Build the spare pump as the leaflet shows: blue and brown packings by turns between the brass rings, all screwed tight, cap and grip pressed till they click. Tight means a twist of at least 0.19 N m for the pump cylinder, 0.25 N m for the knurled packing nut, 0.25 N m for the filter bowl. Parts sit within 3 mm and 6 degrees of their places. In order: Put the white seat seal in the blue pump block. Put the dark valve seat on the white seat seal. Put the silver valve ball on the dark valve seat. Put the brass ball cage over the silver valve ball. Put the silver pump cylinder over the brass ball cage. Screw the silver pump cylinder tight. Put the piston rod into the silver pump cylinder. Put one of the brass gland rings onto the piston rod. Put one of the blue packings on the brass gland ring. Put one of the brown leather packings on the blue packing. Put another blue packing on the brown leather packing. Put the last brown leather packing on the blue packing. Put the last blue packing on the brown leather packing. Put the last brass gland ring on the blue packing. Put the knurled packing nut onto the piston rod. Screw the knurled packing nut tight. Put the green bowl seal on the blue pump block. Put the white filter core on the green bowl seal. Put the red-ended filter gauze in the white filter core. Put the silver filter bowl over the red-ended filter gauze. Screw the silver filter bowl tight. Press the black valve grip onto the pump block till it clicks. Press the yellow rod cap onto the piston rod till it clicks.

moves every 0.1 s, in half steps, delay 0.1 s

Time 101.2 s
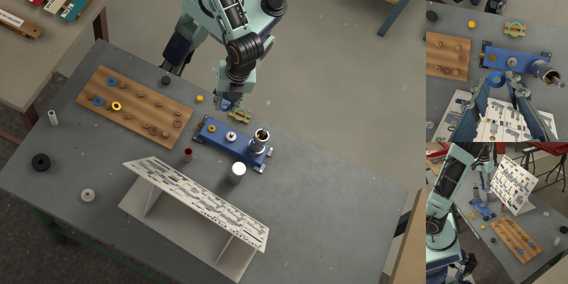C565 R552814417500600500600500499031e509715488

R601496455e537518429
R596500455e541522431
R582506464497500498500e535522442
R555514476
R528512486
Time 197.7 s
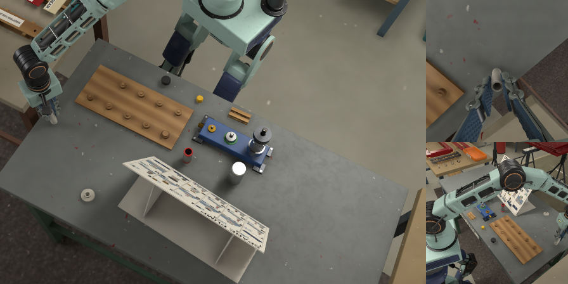C565 R418854426500600500419500442018e483748473

R570434493
R591444494500502500500e556426518
R602460493501504498500
R604470494
R605476492501504498500
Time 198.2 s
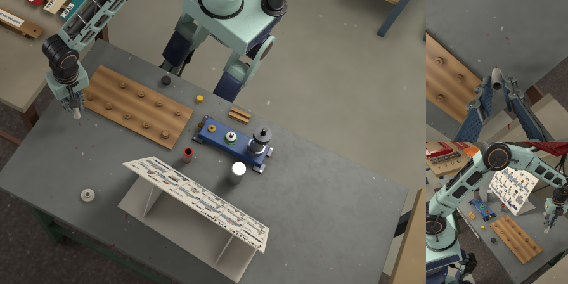C565 R440839424499600499417499444018e497730477

R608478492501504498500
R608482492501504498500
R608486492
R605488492501504498500
R607490493503504499500
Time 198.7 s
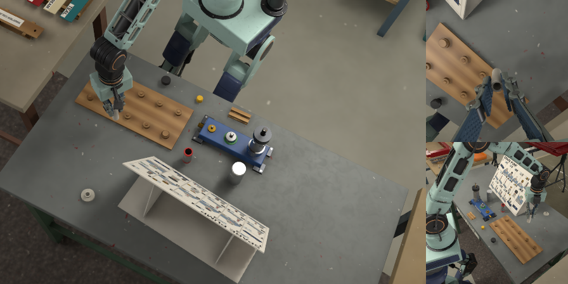C565 R469834422499600499416499446018e514717480

R608492492503504499500
R608492492501504498500
R608494492501504498500
R605496492501504498500
R608498492501504498500
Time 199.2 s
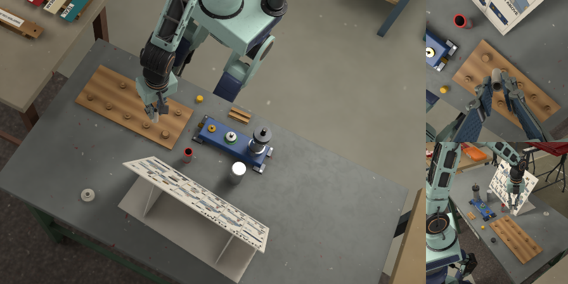C565 R502832419499600500413499450018e530710485

R608498492500504500500
R608500492500504500500
R608502492
R606504491501502498500
R608504492500504500500
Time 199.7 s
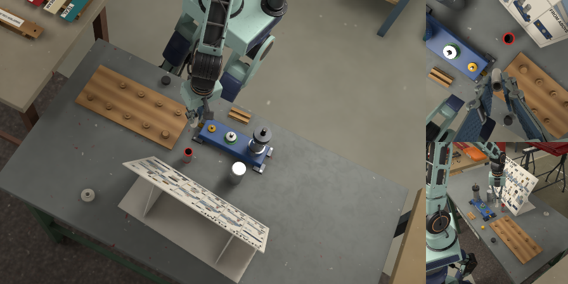C565 R529832417499600500412499453018e538708487

R607508493
R605512492
R586516493501502498500
R556518495
R529514498
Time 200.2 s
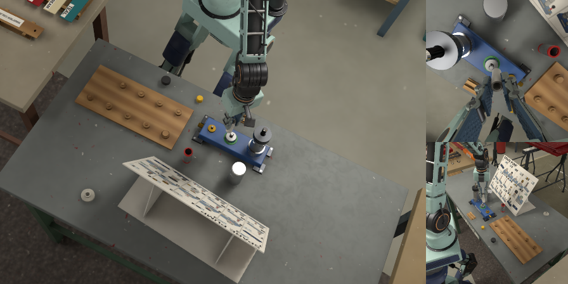C565 R555835416499600501411499455018e547709484

R510506499
hold
hold
R500500500
R500502500
R500508500
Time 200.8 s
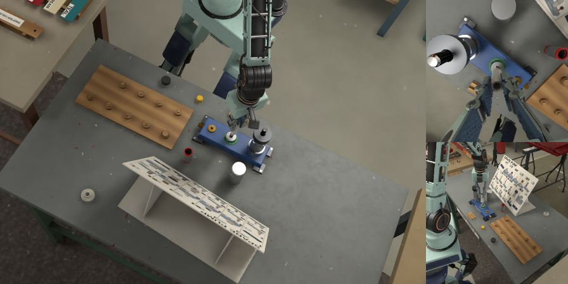C565 R557837415500600501411500455018e548710482

R497516501498500499500
R497520501
R499516502
R500508500
hold
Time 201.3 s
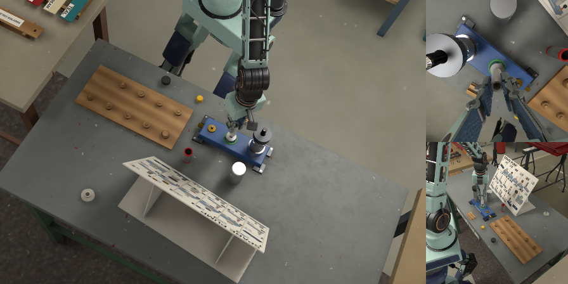C565 R557841416500600500411500455018e548711480

hold
R500510500
R500520500
R500522500
R500516500
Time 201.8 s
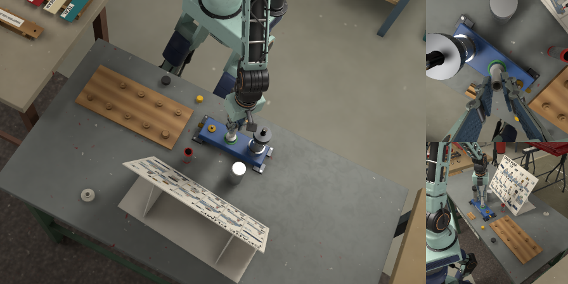C565 R557843415500600500411500455018e548712479

hold
hold
R500502500500500500515
R500502500500500500511
hold
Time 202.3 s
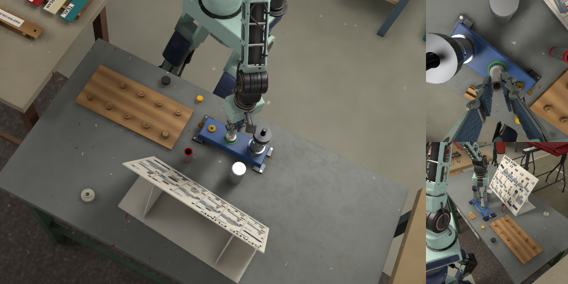C565 R557845415500600500411500455019e548712478

hold
R500498500
R500486500
R498470499500498500503
R490448494500490500500
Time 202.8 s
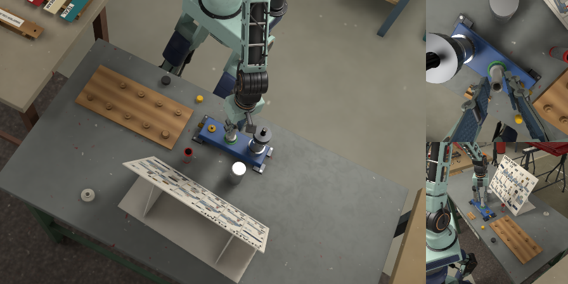C565 R557844415500600500411500455029e548712478

R475440488500476500508
R451454477500450500500e466494511
R431478468501428498505
R424496464501420498500
R429506467500418500504
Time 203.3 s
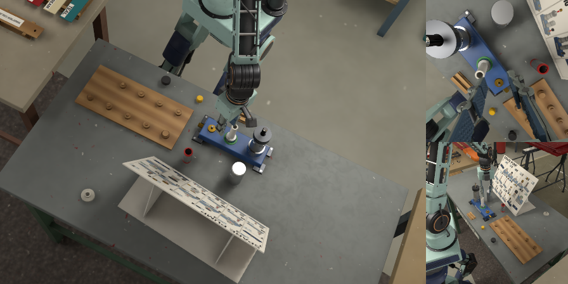C565 R547832411500600500432500427042e542710482

R433512467500414500500
R433520467500416500500
R433532469500422500500
R441540474498430499500
R462538481498450499500
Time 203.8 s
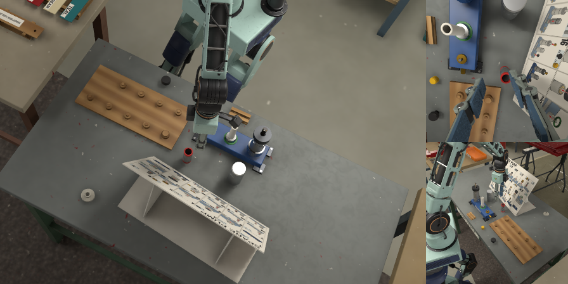C565 R528837402500600500502500400046e530716474

R482532492499472502500
R497518498499490502500
R500506500
hold
hold
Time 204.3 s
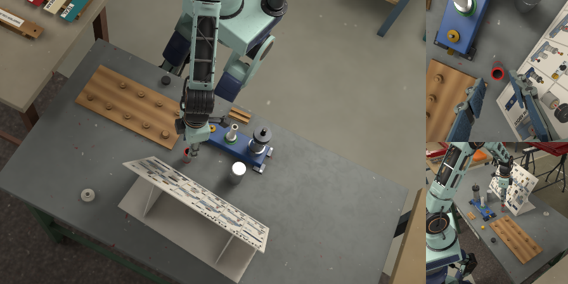C565 R523844399500600500527500404046e525720470

R501516498
R499534497
R498554499500498500500
R500558500
R500548500
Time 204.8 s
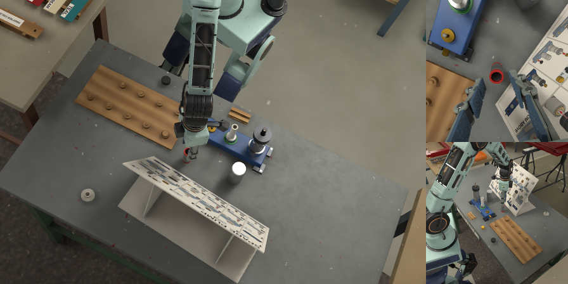C565 R523851399500600500527500404046e524723466

R500532500
R500514500
hold
hold
R500500500500500500472
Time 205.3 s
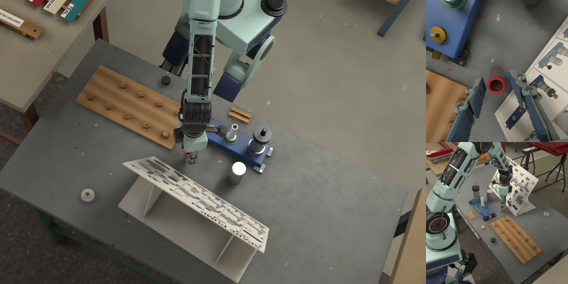C565 R523858399500600500527500404046e524726463

hold
hold
hold
hold
hold
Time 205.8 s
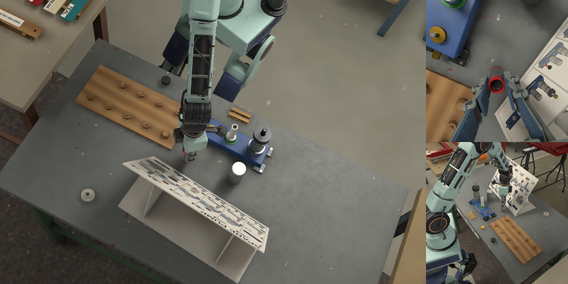C565 R523858399500600500527500404026e524726462

R500496500
R500482500500498500500
R502464501500492500500
R509436505500468500500e493472537
R517414510500442500500
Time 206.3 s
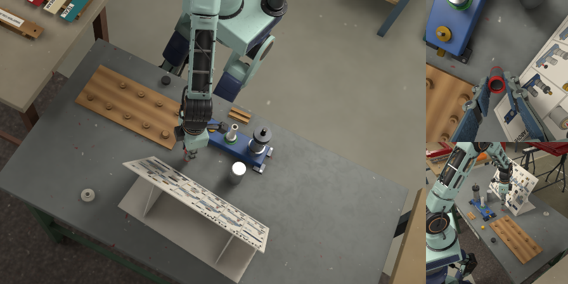C565 R523852399500600500533500406026e524724465

R530410517501424498500
R544418520501412498500
R553432525502408501500
R560442529502410501500
R567450531503408499500
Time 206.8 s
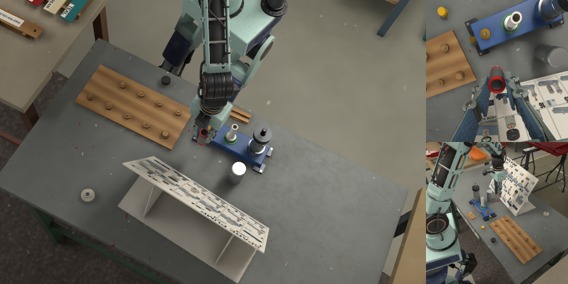C565 R534831405499600499589500455026e525714479

R572458536503410499500
R580472538501416498500
R580486538501426498500
R558504528503446499500
R534518517503470499500
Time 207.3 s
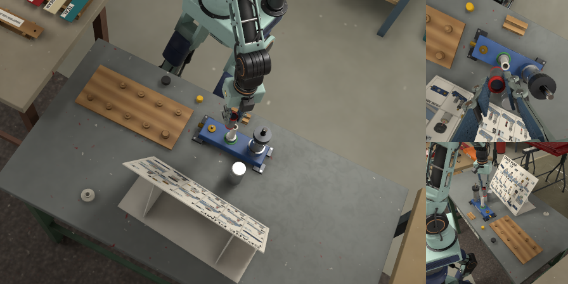C565 R555823415499600499594501534026e530709488

R513516505501488498500
hold
hold
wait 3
R499500502
hold
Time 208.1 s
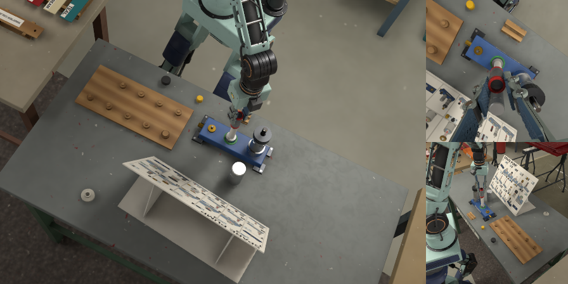C565 R557825416500600500592500538026e530709487

hold
hold
R502508497
R503518495e487510481
R502520497e489510482
R500516500
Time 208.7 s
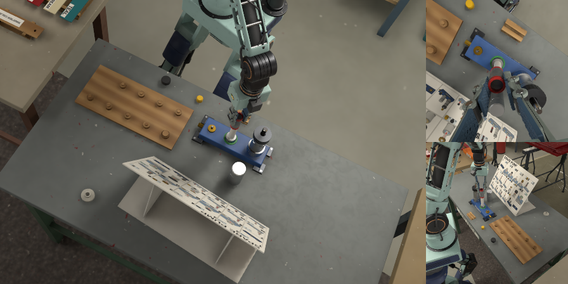C565 R557827415500600500592500538026e529710485

R500508500
hold
hold
R500500500
R500502500
R500514500
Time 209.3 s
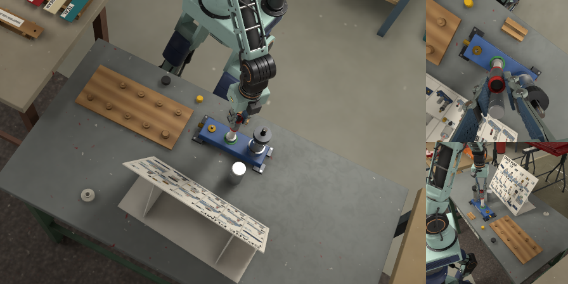C565 R557829415500600500592500538026e528711484

R500528500
R501542498
R501548498
R500550500
R500546500
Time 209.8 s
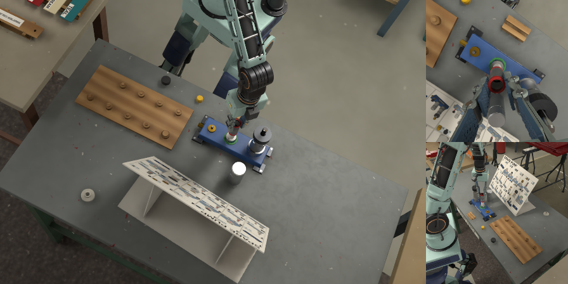C565 R557838415500600500592500538026e527714478

R500534500
R500520500
hold
hold
R500502500500500500515
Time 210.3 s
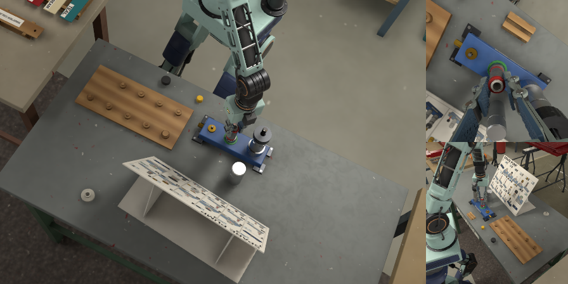C565 R557846415500600500592500538026e527717474

R500502500500500500510
hold
R500500500
R500498500
R500486500
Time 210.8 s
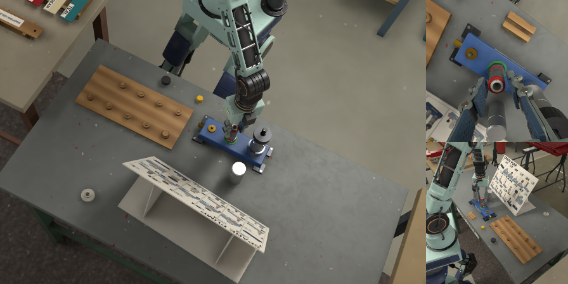C565 R557846415500600500592500538036e527717474

R500468500500498500503
R501442498500494500500
R501422494502484501510
R502412480502460501500
R502416460503440499509
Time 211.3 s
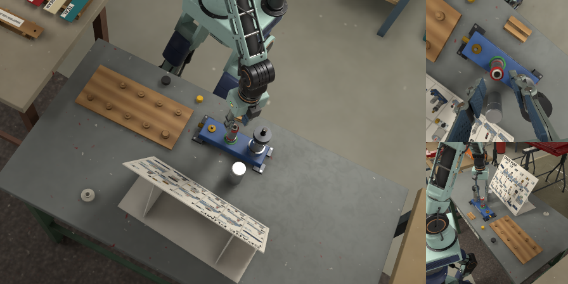C565 R558832414500600500588501547047e528713480

R505434434503424499500
R506466416501418498507e465546439
R508502408500416500500e465564419
R506534412500418500500e474574412
R506560428500424500500
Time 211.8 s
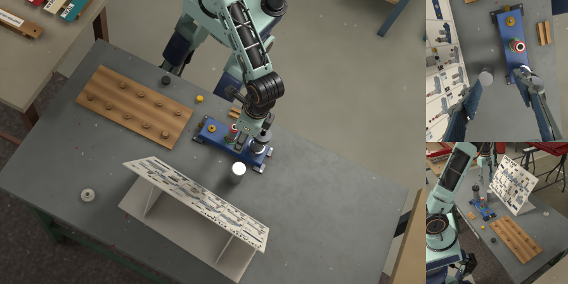C565 R559821394500600500535500594060e521721471

R505574450498436499500
R503564474498458499500
R501544489498476499500
R502522497
hold
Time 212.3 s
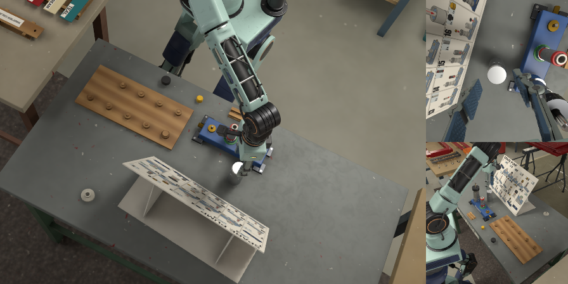C565 R560836385500600501493499600060e518735456

hold
hold
R501512498500498500500
R504526497
R505540498
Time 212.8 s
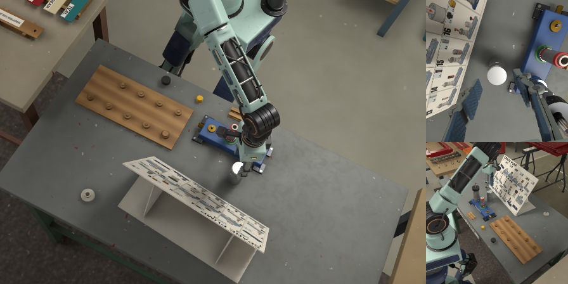C565 R560838385500600500492500600060e518736456

R504548500
R503550499
R501546498
R501532498
R500520500
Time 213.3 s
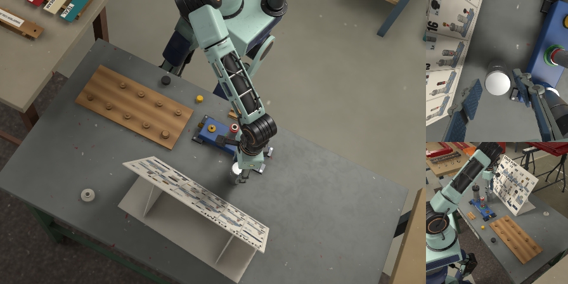C565 R561851385500600501492500600060e518741452

hold
hold
hold
hold
R500500500499500502475
hold
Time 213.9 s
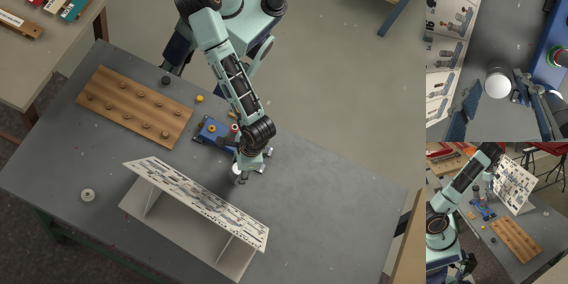C565 R561852385500600500492500600060e518742451

R500500500500500500500
hold
hold
hold
R500498500
R500484500
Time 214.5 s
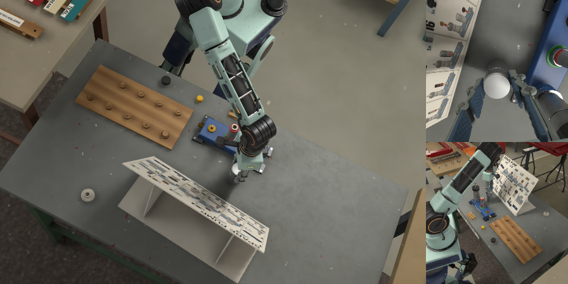C565 R561852385500600500492500600044e519742451

R499462502500494500500
R498430503500478500500
R499406506500460500500e485470531
R498394515500444500500e480468535
R497394526502434501500
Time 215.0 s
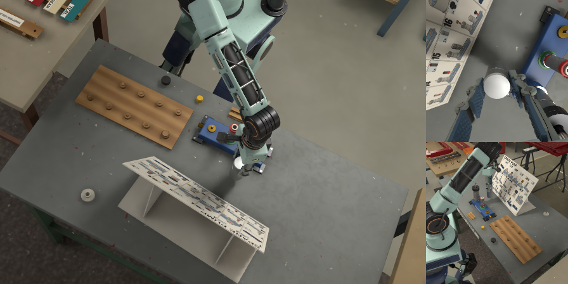C565 R561838385500600499476501597044e517736456

R496398539502428501500
R496408553503424499500
R491428573503424499500
R489452590502428501500e462468568
R488496594502436501500e458482559
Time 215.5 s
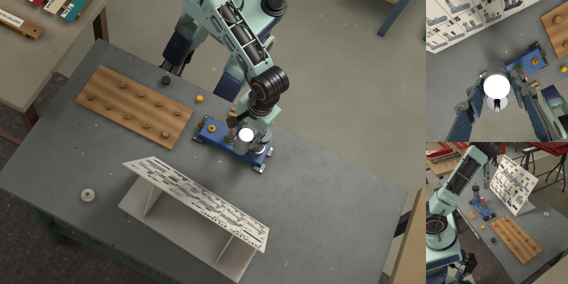C565 R559813398500600499421501561044e511725470

R489534581504446500500e461496540
R492546551504464500500
R498540524503480499500
R501522507
R502508501
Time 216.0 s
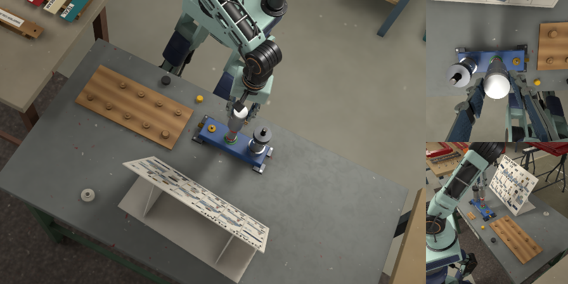C565 R557819415500600500402500521044e502724479

R500500500500500500500
hold
R500500500
R503510502
R507524504
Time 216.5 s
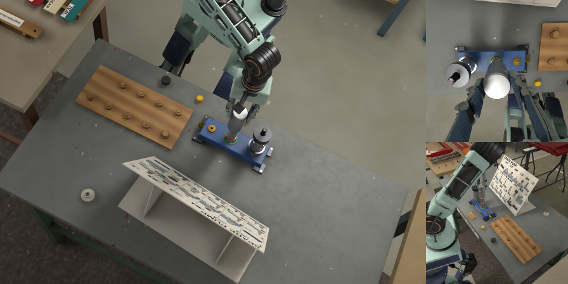C565 R557820415500600500402500521044e502724479

R505538503
R502546501498500499500
R500548500
R500548500
R501546498
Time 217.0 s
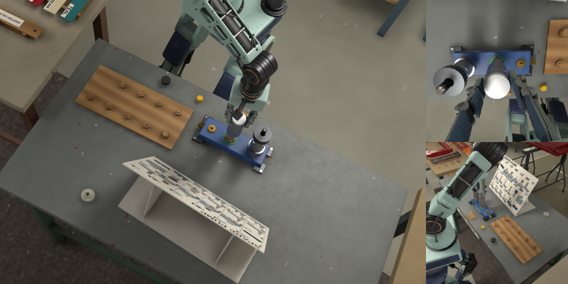C565 R558831416500600499402500521044e502727475

R500544500
R499534502
R500522500
R500514500
R503514499
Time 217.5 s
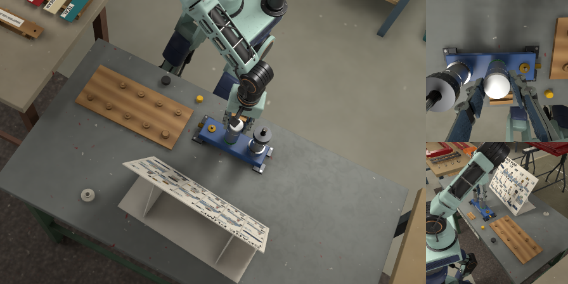C565 R558841416499600499402499521044e502730471

hold
R505508498
hold
hold
R505508498500526500500
R505508498500556500500e516488500
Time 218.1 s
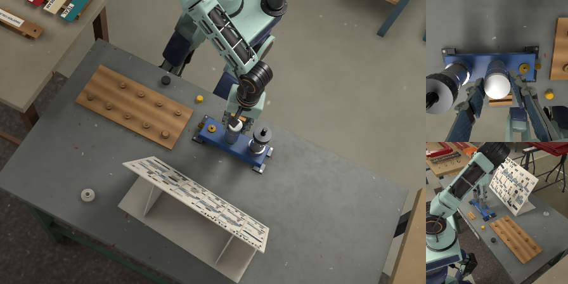C565 R558841416499600499403499524044e503730471

R504508500498584499500e526480503
R504508500498604499500
R504508500498612499500
R504506500500616500500
R503506499500616500500
